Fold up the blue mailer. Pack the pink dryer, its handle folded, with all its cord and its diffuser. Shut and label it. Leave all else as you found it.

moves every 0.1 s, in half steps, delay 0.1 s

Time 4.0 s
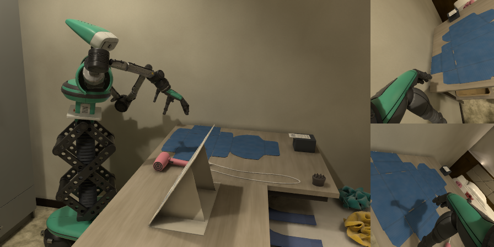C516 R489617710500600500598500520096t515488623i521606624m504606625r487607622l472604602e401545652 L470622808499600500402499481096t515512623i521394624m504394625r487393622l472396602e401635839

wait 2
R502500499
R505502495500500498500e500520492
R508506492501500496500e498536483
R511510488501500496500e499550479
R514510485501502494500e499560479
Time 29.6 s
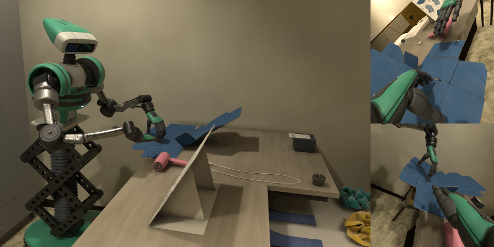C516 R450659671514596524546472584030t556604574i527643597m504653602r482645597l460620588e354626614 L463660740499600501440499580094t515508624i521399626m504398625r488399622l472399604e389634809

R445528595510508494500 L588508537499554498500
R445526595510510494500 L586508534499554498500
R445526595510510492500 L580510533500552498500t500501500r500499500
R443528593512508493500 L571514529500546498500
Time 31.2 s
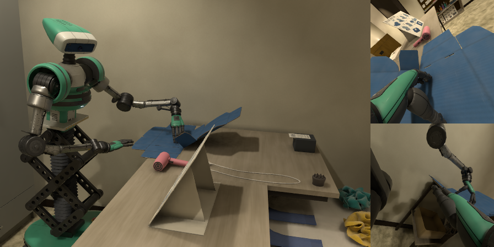C516 R412690734533584544550445567030t556604574i527643597m504653602r482645597l460620588e331644638 L489668751502600498491503600096t515513623i521394624m505395624r487393622l472396602e411624800

R567490497
R556478498498502501500
R531450502495508505500 Lt501497501m498497501
R509424504492514508500
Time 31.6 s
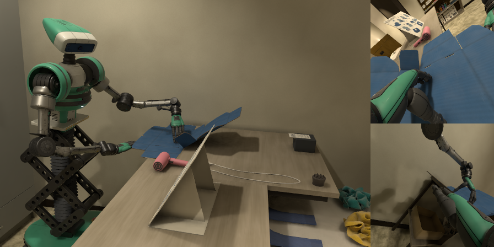C516 R424688734533584543551446567030t556604574i527643597m504653602r483644598l460620588e335645642 L489667751502600497491503600096t515513623i521394624m505394625r487393622l472396602e411624800

R506408500489520512500
R520404495484524513500r500503497e464512584 Lt501496501m497496501
R540410490484524514500e516510558 L498530500
R559416486484520514500r500504496l499505494e567510530
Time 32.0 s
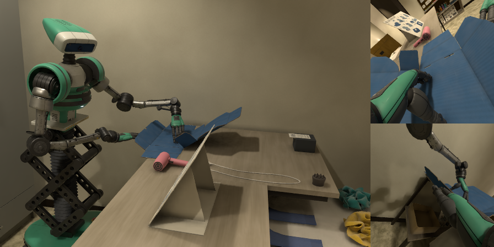C516 R425672733530590531564457564030t556604574i527643597m504653602r483643600l461618591e329648657 L489667751502600498491503600096t514512623i521394624m503393625r487393622l472396602e411624799

R576430484483516516500r499503497l498506492e610504507 Lm500498501
R587446483481512518500r499502498l498506492e635494495 Lm501498501
R594474481480510522500r498500500l497505492e643480489 Lm502498501
R592496480479510524500r498499500l497504493e633470489 Lm502499501
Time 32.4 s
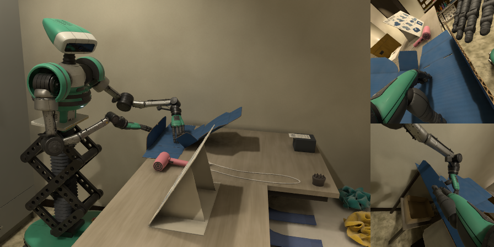C516 R439660730521596517574473562030t556604574i527643597m504653602r484645598l462621587e353647657 L489667751502600498491502600096t514511623i521394624m502393625r487393622l472396602e411624799

R564504485487508517500r496499500l499500498e586474493 Lm502499501
Rr495500498e536488497 Lt502499500m502499501
Rr494504495l501499500 Lm502499501
Rr495503496l501499500 Lt502498500
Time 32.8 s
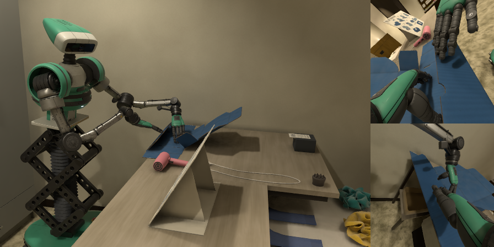C516 R448660727512599509578485560030t556604574i527643597m504653602r484644598l460621588e364644656 L489667751502600498491502600096t515512623i521394624m503393625r487393622l472396602e411624799

Rr495503496l500502497 Lm503500501
Rr496501498l499503496 Lt502497501
hold
Rr496502497 Lt502496501
Rr497500500 Lm503501501
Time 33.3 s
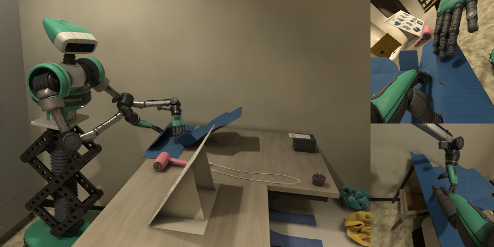C516 R448660727512599509578485560030t556604574i527643597m504653602r481648593l461620589e364644656 L489667751503600498491502600096t515512623i521394624m503392625r487393622l472396602e411624799

Rr497499501
R481510485506496493500r499497505e473504462
R445518465518488480500r500497505l499503496e419506415 L494532500m503502501
R420534442523484473500r501496505l499503496
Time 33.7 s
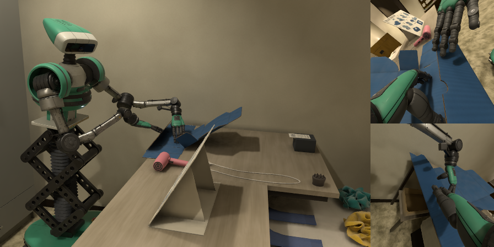C516 R444661725519597515575476562030t556604574i527643597m505653602r479650591l461621588e357645649 L489667751502600498491502600096t516511623i521394624m504392625r487393622l472396602e411624799

R417550429523482475500r502494507 Lm502503501
R436556420519484482500l500502497
R457552409513484491500 L494534499m503504502
R487536408507486496500r501499501l499502497
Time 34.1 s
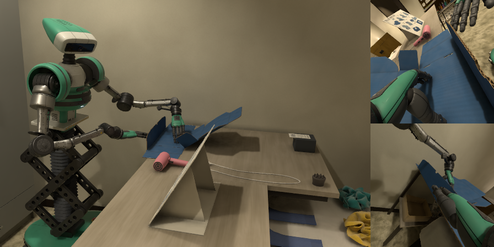C516 R430670710530591530563458565030t556604574i527643597m505653602r481644598l461621588e337637625 L489667751502600499490502600096t516511623i521394624m504392625r487393622l472396602e411624799

R513520419502488499500r501501500l499502498
R538498442500490502500r501501499 Lm503504502
R558480465497490503500l499502497 Lt501497500m503505502
R572468492494486507500r499500500l499502497
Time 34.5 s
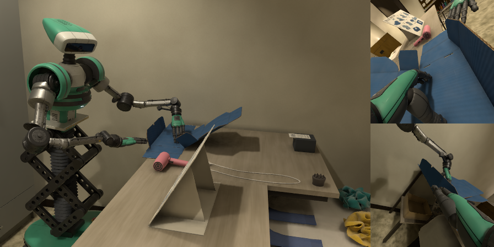C516 R435670697528591532557458570030t556604574i527643597m504653602r484644599l460623586e345626612 L489667751503600498490502600096t516512623i521394624m504392625r487393622l472396602e411624799

R578464512492482508500r498502498l500501498
R573464531489478512500l501500500
R565466544485472511500l500499501 Lt500496501m502505503
R556476556483464510500
